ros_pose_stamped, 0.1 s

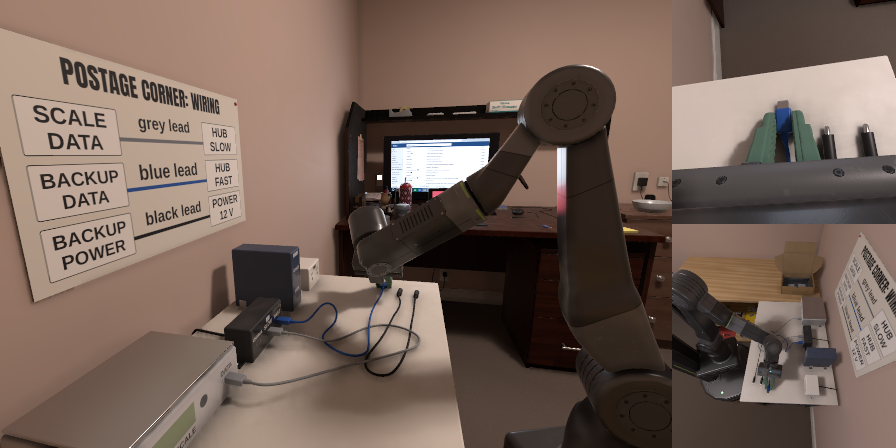R 346 -379 17, -30 -58 -76, -91 42 4, 16. Camera 551 382 334, -11 -97 -21, -99 12 -2
pose: {position: {x: 0.3458, y: -0.3788, z: 0.0170}, orientation: {x: 0.509, y: -0.788, z: 0.171, w: 0.301}}
gripper: {position: 0.0160}

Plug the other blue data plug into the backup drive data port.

pose: {position: {x: 0.3490, y: -0.3773, z: 0.0337}, orientation: {x: 0.524, y: -0.778, z: 0.177, w: 0.296}}
gripper: {position: 0.0000}
